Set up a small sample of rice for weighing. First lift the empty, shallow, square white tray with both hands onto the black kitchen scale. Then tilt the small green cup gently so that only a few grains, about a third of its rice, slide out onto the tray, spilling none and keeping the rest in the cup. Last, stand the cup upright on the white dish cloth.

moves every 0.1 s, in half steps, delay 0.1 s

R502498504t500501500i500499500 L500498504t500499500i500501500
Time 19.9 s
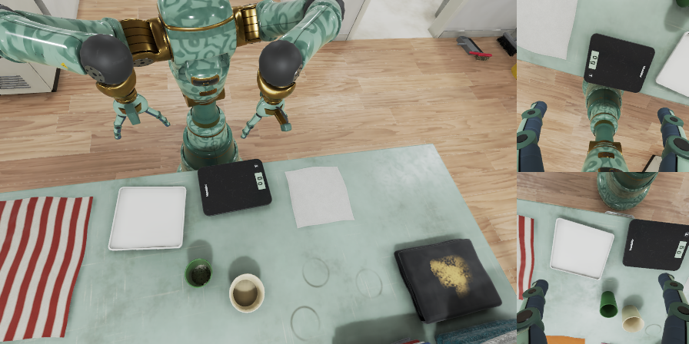C563 R454614330500600500592500539083t500451596i500549597e398583356 L517612333500600500408499460083t500550596i500451597e545580389

R501502497502504499500t500509500i500488500 L495504503498504501500t500490500i500512500
R500510487504512498500t500512500 L483514502495512503500t500488500
R498522467507528496500t500511499i500490499 L464532501489526506500t500489500i500511500
R497536447511542494500t500508499i500490499 L444550500483542511500t500492499i500510499
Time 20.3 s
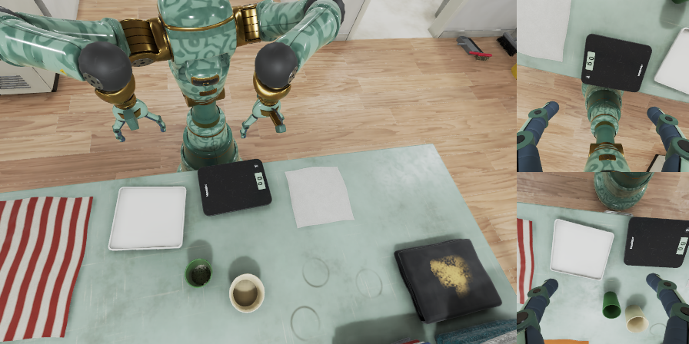C563 R454616326502600503596497529064t500462597i500537597e399585354 L513615333497600496405496470065t500538597i500462597e546582389

R498544436511552492500t500506500i500489500 L430562501480550513500t500494500i500511500
R496548432513556491500t500505500i500488500 L423566500478554514500t500495500i500511500
R494552433513556491500t500505500i500488500 L421568501478556514500t500495500i500512500
R492554437513558491500t500506500i500488500e516542467 L420568499478556514500t500494500i500512500
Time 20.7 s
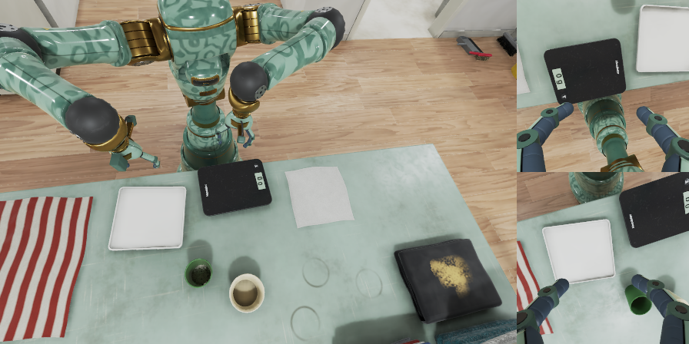C563 R453627310512599511599490488044t500469596i500524597e401590349 L496630332483597484402485512045t500531597i500475597e548589384

R490558442516558492500t500507500i500495500e514544470 L422568498478556514500t500493500i500505500
R489560445516558492500t500508500i500495500e516540474 L422568498476556515500t500492500i500505500
R487562450513558491500t500510500 L423568500476556515500t500490500
R486566456513558491500t500511498i500482494 L423568500478556514500t500489497i500519493
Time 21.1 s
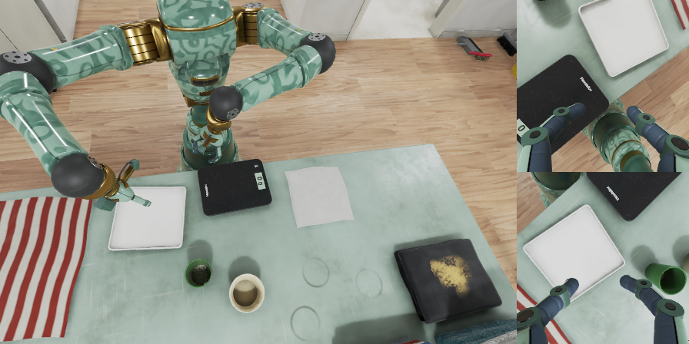C563 R450641297524596514582487445028t500478596i500517597e403599343 L478645331464591479418481554028t500521597i500482597e545601377

R484568461513556491500t500504500i500499500 L422568498478556514500t500495500i500501500e466560466
R481570465513556491500t500511497i500485494 L424568497478556514500t500487496i500517493e463568468
R479574468514558493500t500499501i500507502 L424568497478556514500t500501501i500492502e458576472
R479576473516558492500i500507502 L422568498478556514500i500493502
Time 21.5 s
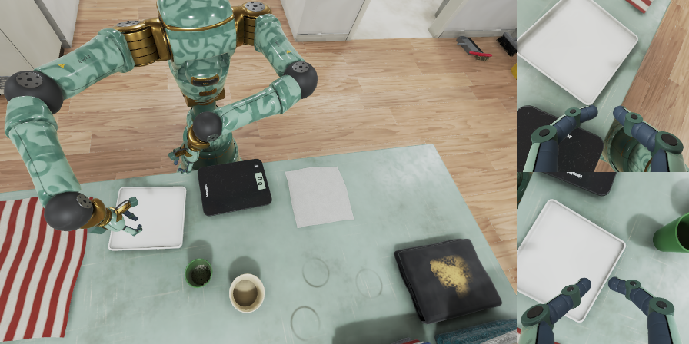C563 R446657288536592511550491414007t500488595i500506594e404608341 L460661330447583484451486586005t500510594i500494593e536615370

R479576477513556491500 L424566497478554514500
R478574480511552492500 L427562498478552514500
R483558484510542493500 L441550499481542512500
R489538492507530496500e506534495 L462534500488530507500
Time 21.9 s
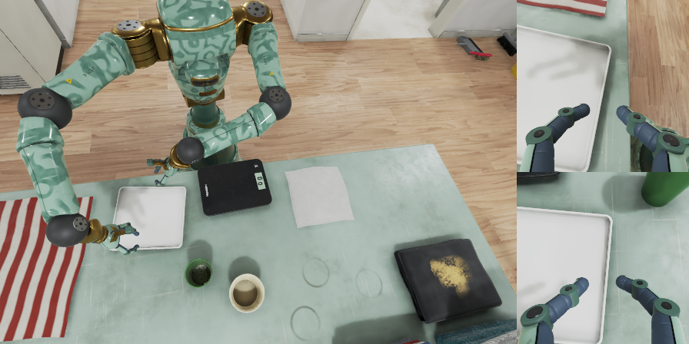C563 R441673283546589504513498401021t500483596i500516597e404617340 L444674329434575494487497599021t500516596i500485597e524632368

R495520498504516498500e504528495 L480516501493516504500
R498506501502506499500e507514496 L493504504496506502500
hold
hold
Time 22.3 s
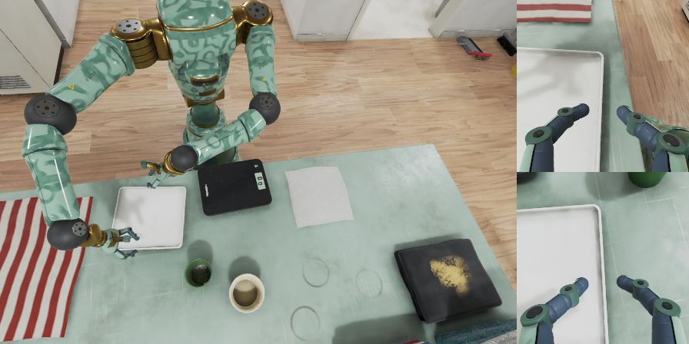C563 R441676282547588503505500400022t500483596i500516597e404620340 L441677329433574496495500600021t500516596i500484597e521635368

hold
hold
R501496506
R502494508 L503496505
R502494508 L504496507
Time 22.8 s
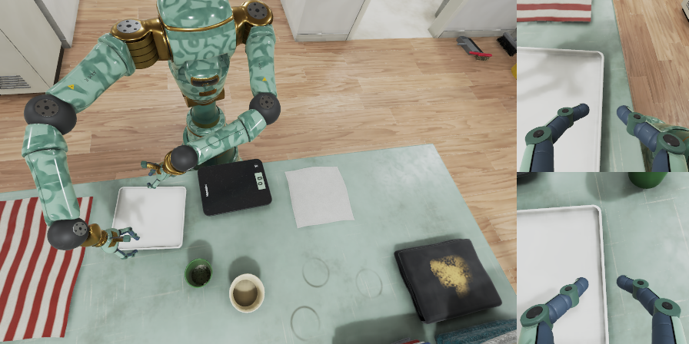C563 R441676282547588503505500400022t500483596i500516597e403619340 L442677329433574496494500600021t500516596i500484597e521635368

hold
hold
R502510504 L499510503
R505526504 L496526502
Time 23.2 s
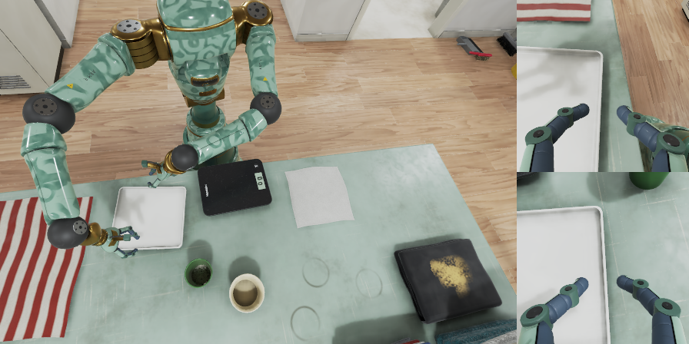C563 R441677282547588503505500400022t500483596i500516597e404620340 L442678329433574496494500600021t500516596i500484597e521635368

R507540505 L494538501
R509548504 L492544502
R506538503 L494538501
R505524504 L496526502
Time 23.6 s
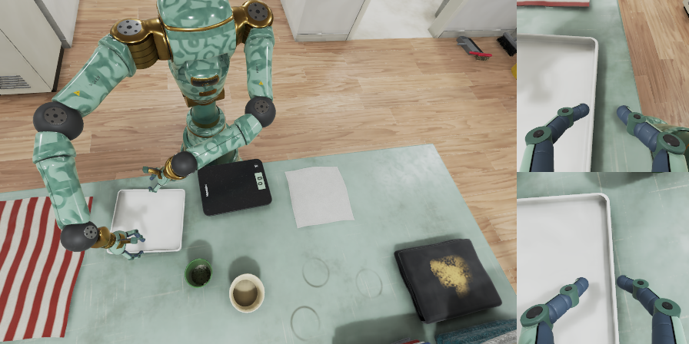C563 R442686282547588503505501400022t500483596i500516597e406625339 L440686328433574496494500600021t500516596i500484597e517641369

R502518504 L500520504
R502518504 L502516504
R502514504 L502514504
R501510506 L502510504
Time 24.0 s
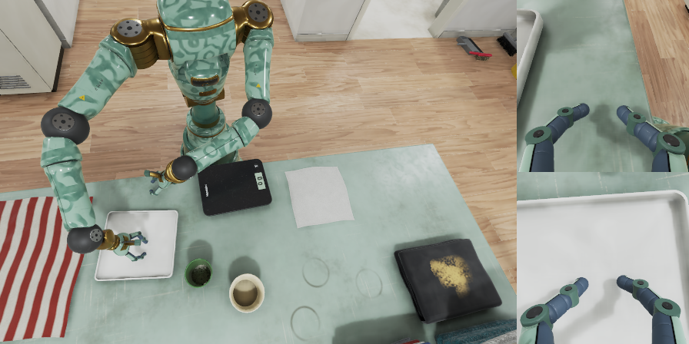C563 R442691282547588503506500400022t500483596i500516597e408628338 L440691329433574496494500600021t500516596i500484597e516643370

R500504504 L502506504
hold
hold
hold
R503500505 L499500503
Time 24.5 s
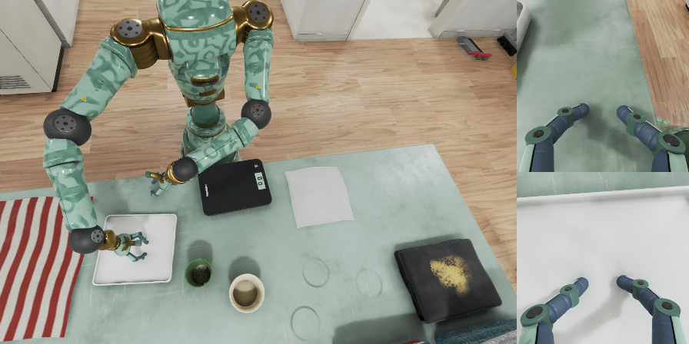C563 R442692282547588503505500400022t500483596i500516597e408628338 L440692329433574496494500600021t500516596i500484597e516644370

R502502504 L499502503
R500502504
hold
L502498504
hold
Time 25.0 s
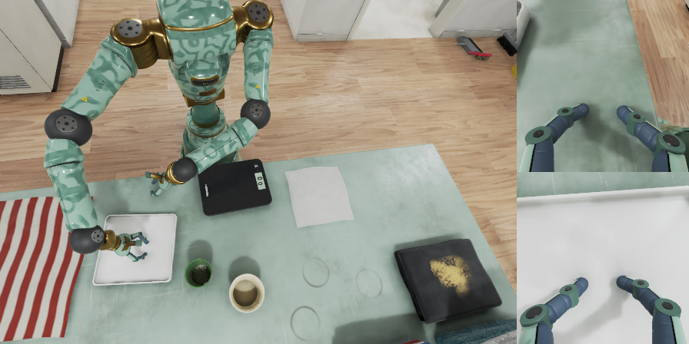C563 R442692282547588503505500400022t500483596i500516596e409628338 L440692329433574496494500600021t500516596i500484597e515645370

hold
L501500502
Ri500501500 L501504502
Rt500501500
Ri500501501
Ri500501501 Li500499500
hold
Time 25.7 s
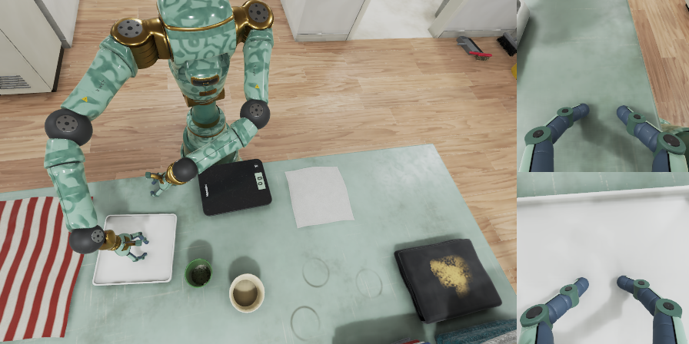C563 R442692282547588503505500400022t500483596i500516596e409629338 L440693328433574496495500600021t500516596i500484596e515645370

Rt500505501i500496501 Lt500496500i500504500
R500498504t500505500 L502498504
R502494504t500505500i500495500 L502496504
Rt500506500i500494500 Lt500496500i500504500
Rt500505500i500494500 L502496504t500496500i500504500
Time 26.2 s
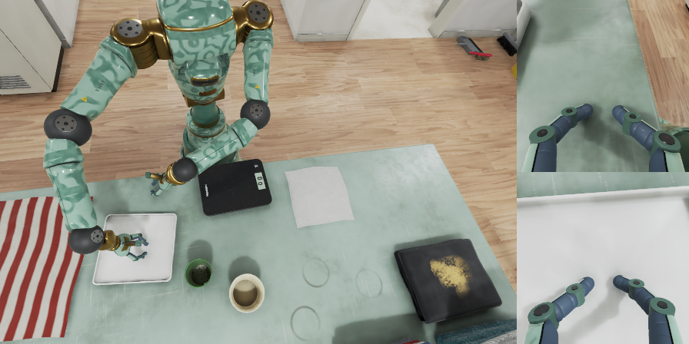C563 R442691282547588503505500400011t500489597i500512597e408628338 L440693328433574496494500600013t500512596i500488596e515645370

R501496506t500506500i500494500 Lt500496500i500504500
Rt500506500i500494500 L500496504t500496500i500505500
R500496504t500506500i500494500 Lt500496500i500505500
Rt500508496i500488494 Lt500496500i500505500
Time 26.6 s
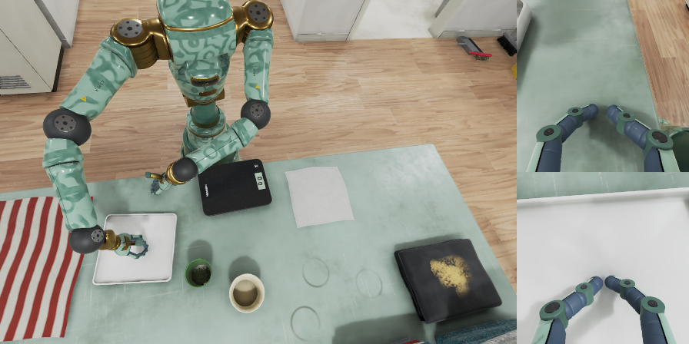C563 R442691282547588503505500400000t500496597i500506598e408628338 L440692328433574496494500600003t500507596i500493597e515644370

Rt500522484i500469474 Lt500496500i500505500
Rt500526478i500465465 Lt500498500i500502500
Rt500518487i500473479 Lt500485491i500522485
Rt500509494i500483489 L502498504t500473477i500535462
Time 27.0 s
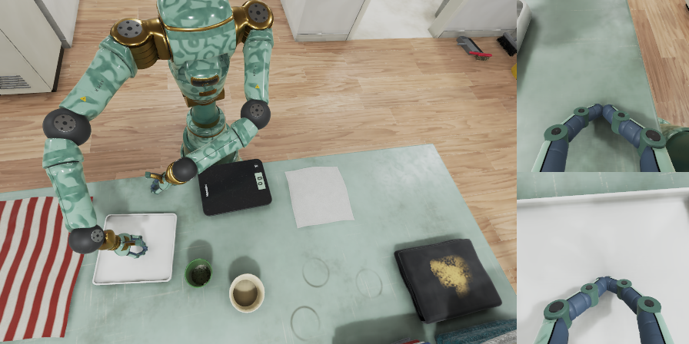C563 R442691282547588503505500400000t500502594i500505597e408628338 L440692328433574496494500600000t500504596i500497596e515644370

R500496504t500502498i500488493 L502496504t500471471i500535452
R500484504t500497500i500494496 L502484504t500480482i500529469
R500468504t500489501i500505499 L502468504500498500500t500501497i500511491
R497452504500510500500t500484501i500514501e488470502 L507454501498490501500t500518503i500488500
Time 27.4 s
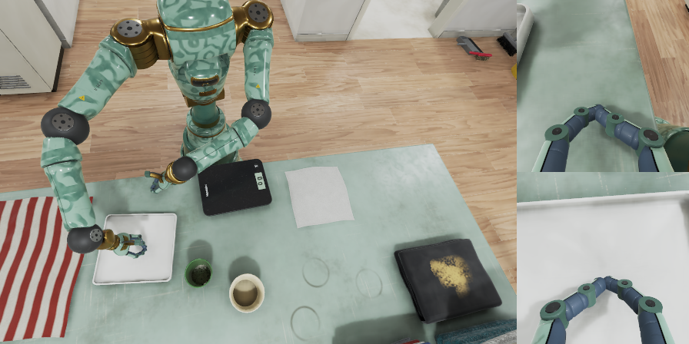C563 R442688282547588503505500400000t500495595i500505596e407626339 L440689328433574496494500600000t500500592i500496596e516643369

R489446501499522498500t500485501 L512448496496478502500t500519504i500485502
R478460493497536499500t500491501i500510501 L519462488497464504500
R469482489496548497500t500497500i500504500 L523484479497452504500
R467492488496552497500t500501500 L524494476495446503500t500501500i500497500
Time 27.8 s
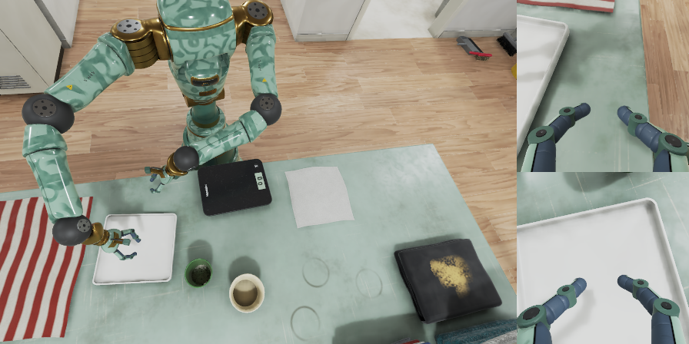C563 R438680280547588489479499402025t500481596i500518597e400620342 L443682325435573477469502595024t500518596i500483598e523634368

R466494486498554496500t500501500 L525494478496446505500
R467494485495554496500i500499499 L525494478497446506500t500499500i500500499
R468494487495554496500 L524494476494446505500i500501499
R468492487496554497500t500501500i500499500e485500510 L523492474493446504500
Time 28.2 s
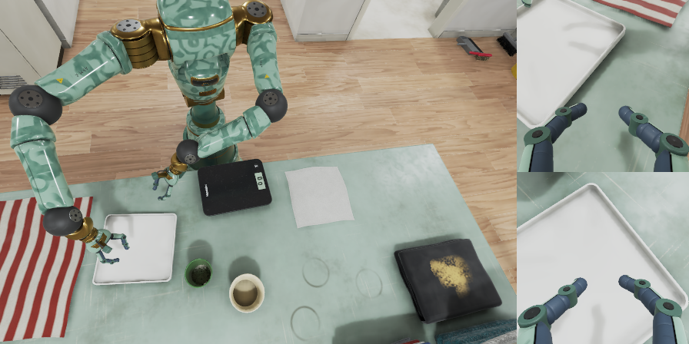C563 R430679276541586469442498419024t500482596i500517597e394619346 L449681318447569451434503575024t500518596i500483597e525633368

R467494485498552496500e490502507 L523492474494444505500
R467494485498554496500e494500505 L523492474494444505500t500499501i500501500
R470492486496554497500e493504508 L523492474494446505500
R468492487496554497500 L524494476496446505500
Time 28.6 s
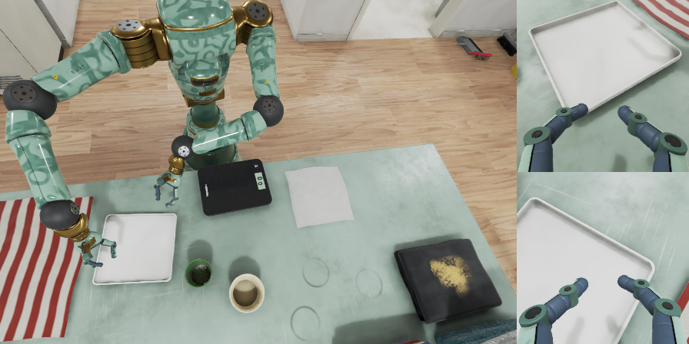C563 R422678272527584453415498448023t500483596i500517597e391619348 L454679312470565430409503542022t500517596i500484597e523640369

R467494485495554496500 L523494474496448505500
R470494486495552496500e505504497 L521494475495450503500
R474494489498548496500 L518496479495454503500e461490494
R480496492499536498500 L515496485496466502500e469480492
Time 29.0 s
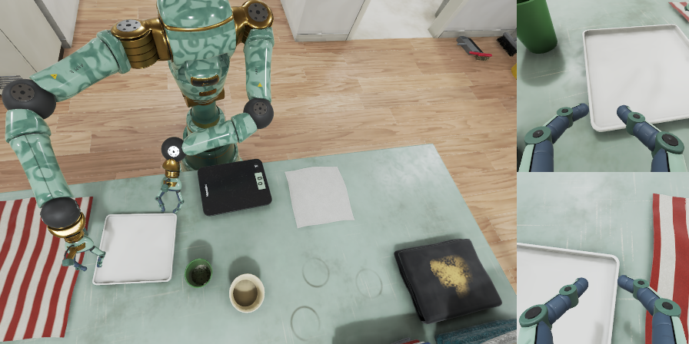C563 R415678268509582444401500484022t500483596i500517597e391619348 L459679306497562422400501505022t500517597i500484597e515641369

R488496495497522499500 L511496492496478502500e479486495
L506496499498490501500
R500496504500502500500
R502496504
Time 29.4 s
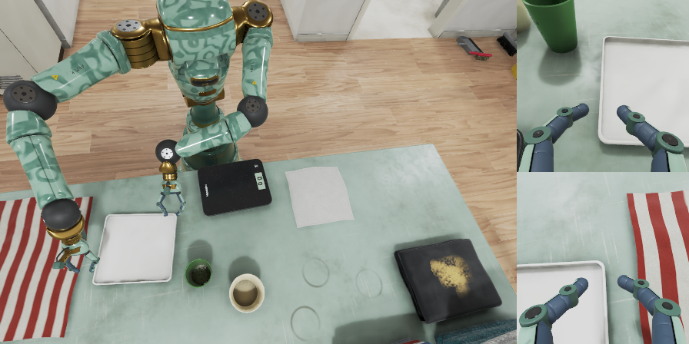C563 R413677267504582443400500494022t500483596i500517597e391619348 L460678304504561421400500495022t500517597i500484597e513639368

hold
hold
R502510504 L502510499
R503526501 L501524497
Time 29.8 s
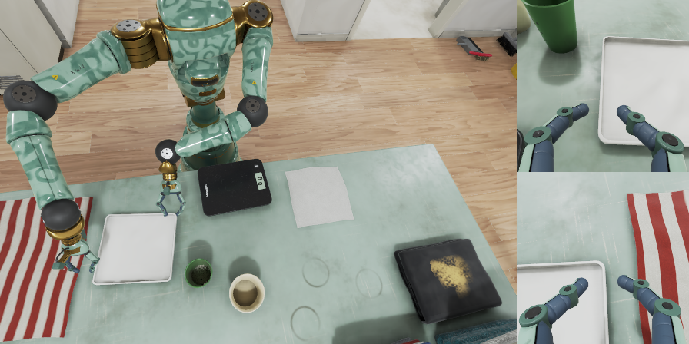C563 R413678267504582443400500494022t500483596i500517597e392619347 L460679304504561421400500495022t500517597i500484597e512640368

R504536498 L502534495
R504540498 L502540495
R502534499 L503534496
R501524502 L503522501
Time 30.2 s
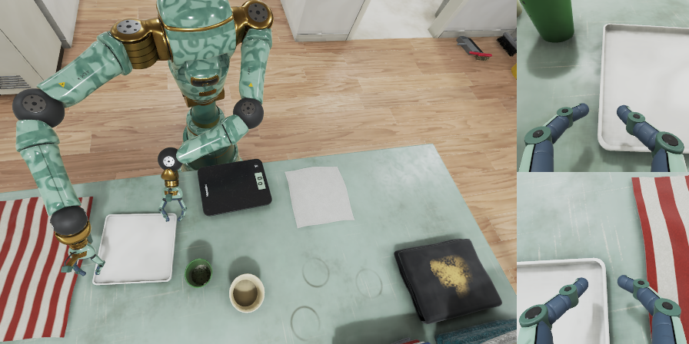C563 R413687265504582443400500494022t500483596i500517597e395623345 L460687302504562421400500495022t500517597i500484597e510644370

R502518504 L502518504
R503516505 L502516504
R502512504 L501514502
R500510504 L499510503
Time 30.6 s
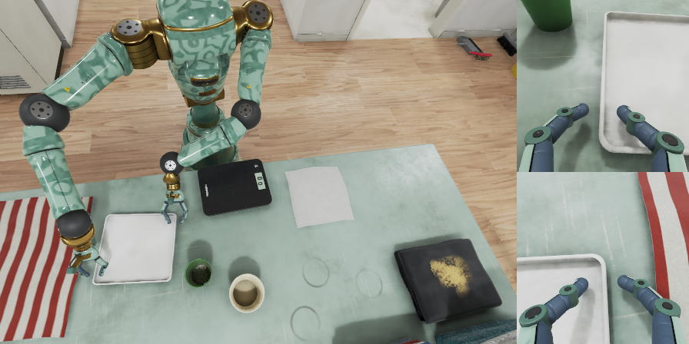C563 R413691265504582443400500494022t500483596i500517597e397625344 L460691302504561421400500495022t500517597i500484597e508646370

L502504504
L502500504
Rt500500501
L502500504
Rt500504501i500494500 Lt500495500i500505500
R502498504t500505500 L502498504
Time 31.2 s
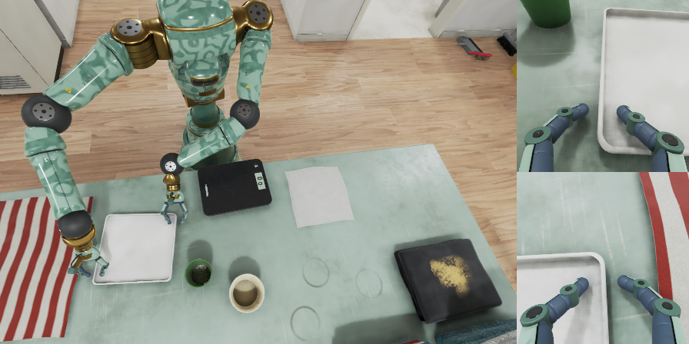C563 R413692265504582443400500494022t500484596i500516597e397625344 L460692302504561421400500495021t500516597i500484597e508646371

R502496504t500506500i500494500 L502496504t500494500i500505500
Rt500506500i500494500 Lt500494500i500505500
R500496504t500506500i500494500 Lt500494500i500505500
Rt500506500i500494500 L502496504t500494500i500505500
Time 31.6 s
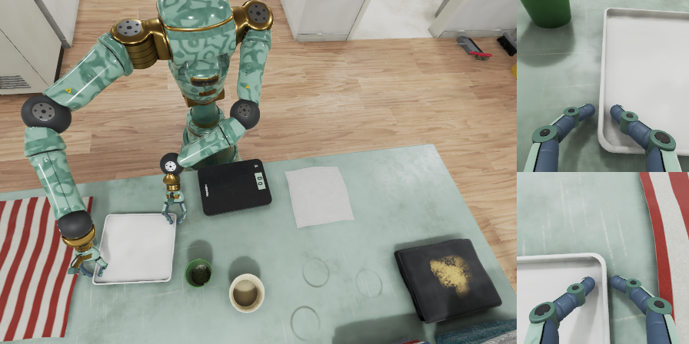C563 R413692265504582443400500494008t500490597i500509597e397625344 L460692302504562421400500495008t500509597i500490597e508646371

Rt500506499i500493499 Lt500494500i500505500
Ri500496499 Lt500495500i500505500
Rt500515490i500477484 Lt500492495i500512494
Rt500527477i500464462 Lt500478483i500531474
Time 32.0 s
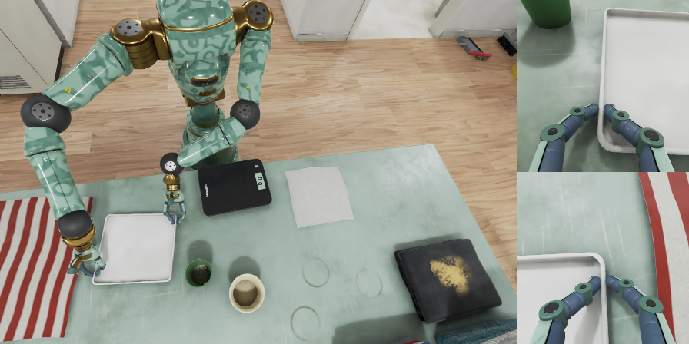C563 R413692265504582443400500494000t500495596i500505597e397625344 L460692302504562421400500495000t500504597i500493598e508646371

Rt500531466i500464444 Lt500470469i500537452
Rt500530467i500464446 Lt500469465i500536446
Rt500529468i500464447 Li500536448
R502494504t500529470 L502496504t500470468
R502486504i500464449 L502486504i500536450
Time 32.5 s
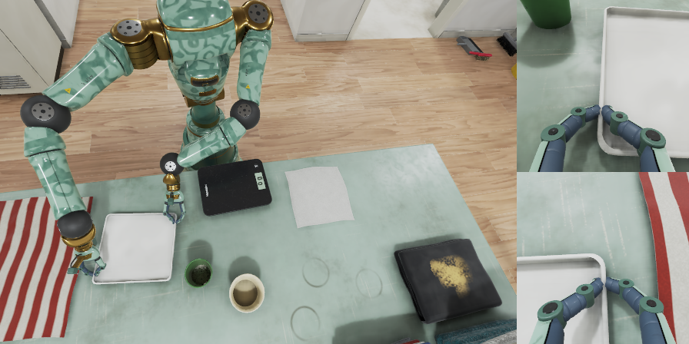C563 R413692265504582443400500494000t500496594i500504595e397625344 L460692302504562421400500495000t500503595i500495595e508646371

R503474505 L502474504
R501458506 L502460504
R505450509 L504450507
R519456519500498500500 L515456524500498500500
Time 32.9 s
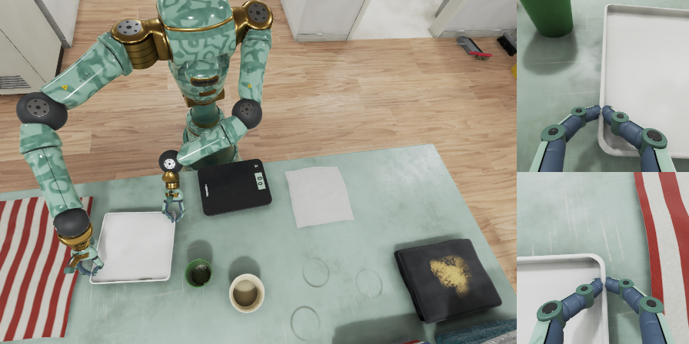C563 R413685265504582443400500494000t500496594i500504595e394622346 L460685302504562421400500495000t500503595i500495595e511642369

R536468533500494500500 L527468542500494500500e542470494
R548480547500492500500 L538482559500492500500e550474496
R557490556500492500500 L545492569500490500500e553480502
R560496559500490500500 L548496570498490501500e548472502
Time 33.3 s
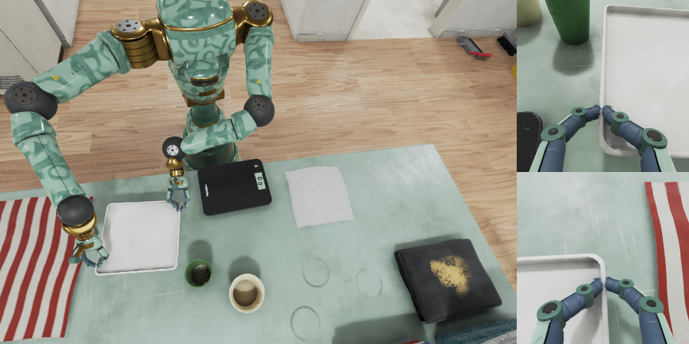C563 R422680273506582443401500490000t500496594i500504595e390619349 L467680312508562422400500490000t500503595i500495595e522637368

R561498556500490500500 L548498570500490500500e541464501
R563498555500490500500 L550500569500490500500e541476505
R566498553500490500500 L551500566500490500500
R567498550500490500500 L554500564500490500500
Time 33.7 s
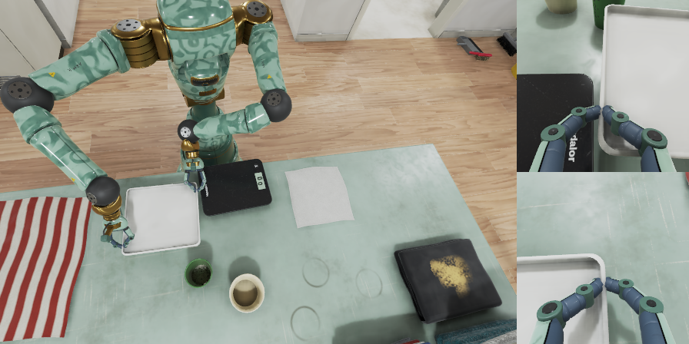C563 R435679285510582444402500482000t500496594i500504595e389619349 L478680327514561422401500483000t500503595i500495595e532632370

R568498548500490500500 L555498561500490500500
R572498546500490500500 L556498559500490500500e542492516
R574500542500490500500e529516478 L558500555500490500500e539478513
R575500540500490500500e534518475 L561500551500490500500e541480517
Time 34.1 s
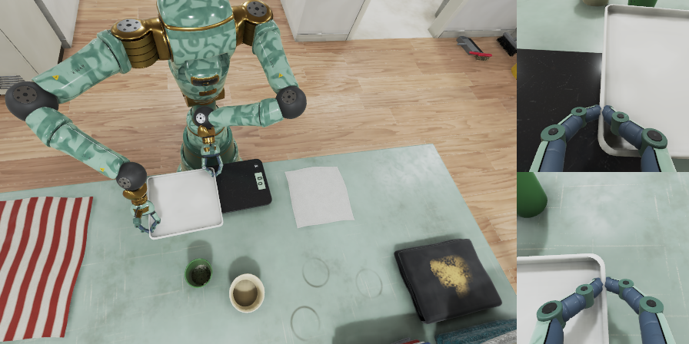C563 R451679294514582445403500475000t500496594i500504595e394621346 L490680339520561423403500475000t500503595i500495595e541630373

R575500540500490500500e541516474 L561500551500490500500e546490523
R579500538499490498500e542526476 L561500551500490500500
R576502537499492498500e545538478 L560502550500490500500
R564504532500492500500e543538482 L553506540500492500500e532482522
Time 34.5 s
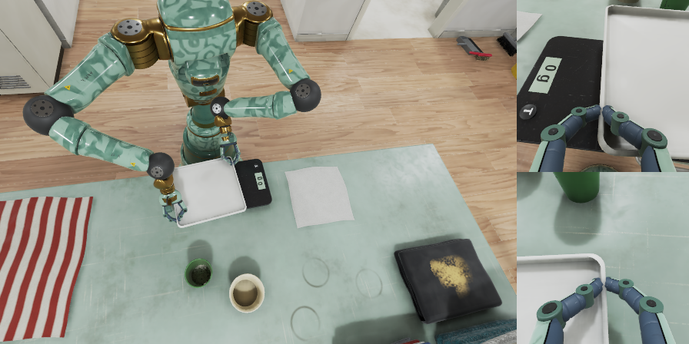C563 R468680302519582446405500468000t500496594i500504595e403627340 L504680350525561425405500468000t500503595i500495595e551628379

R552506525500494500500e536532488 L542508532500494500500e512464505
R531514515500496500500e526526493 L523514522e493468490
R511518508e512522498 L509518509e482478487
L502512504e486492491
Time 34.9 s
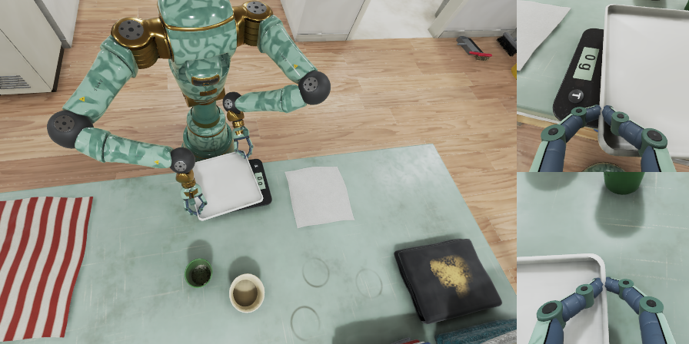C563 R478683307520582446407500464000t500496594i500504595e408633339 L511683356528561426406500465000t500503595i500495595e551623378

R499502503
hold
hold
hold
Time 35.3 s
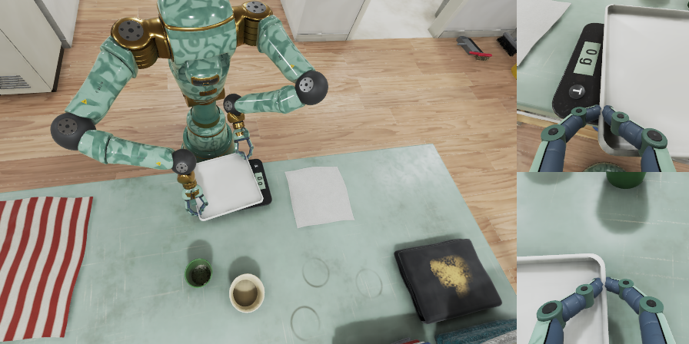C563 R478684307520582446407500464000t500496594i500504595e408633339 L511684356528562426406500465000t500503595i500495595e550622377

hold
R500498500
hold
R498498501
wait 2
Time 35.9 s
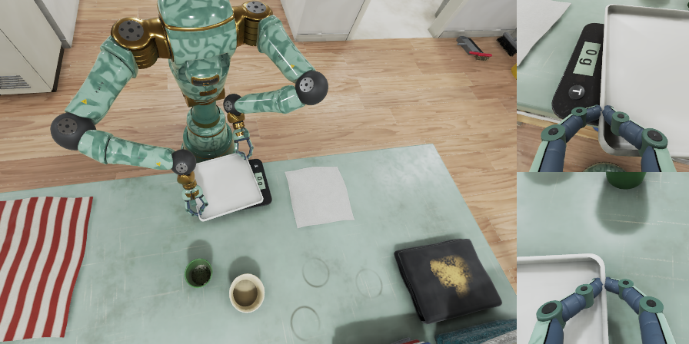C563 R478684306521582446407500464000t500496594i500504595e408633339 L511684356528561426406500465000t500504595i500496595e550622377

hold
R501504502 L502504504e494496497
R501512502e504516503 L502512504e486494491
R498514501e502520504 L499514503e484496491
R498512501e502518504 L499512503e485496490
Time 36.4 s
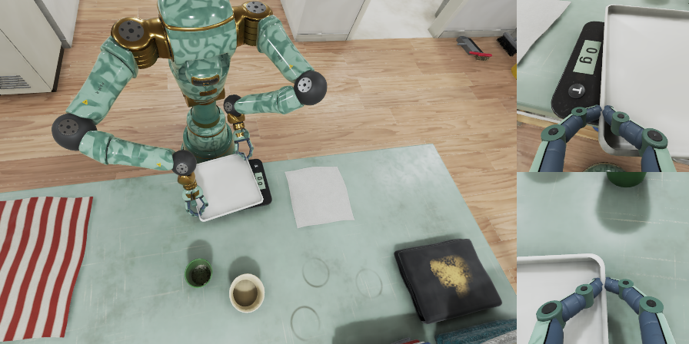C563 R478686306520582447407500464000t500496594i500504595e408635340 L511686356528561426406500465000t500504595i500496595e548622376

hold
R501500502 L502500504
hold
hold
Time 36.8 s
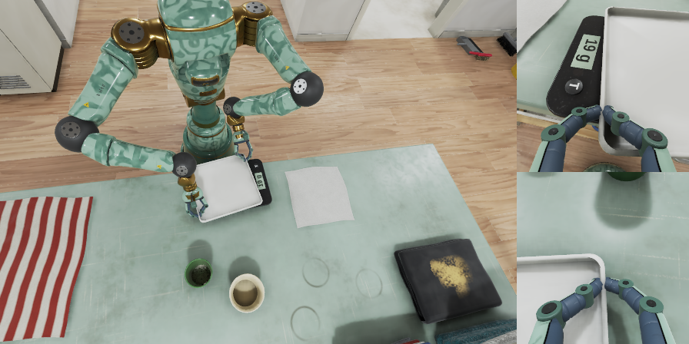C563 R478687306520582446407500464000t500496594i500504595e408637340 L511687355528562426406500465000t500504595i500496595e546621375

Rt500525480i500466463 Lt500474478i500533465
R499496503t500510495i500483490e501506502 L500496504t500490495i500515492
R499494503t500499500i500501500e500512504 L500494504t500501500i500499500
R499490503t500497500i500503500e497508504 L501490502t500503500i500497500
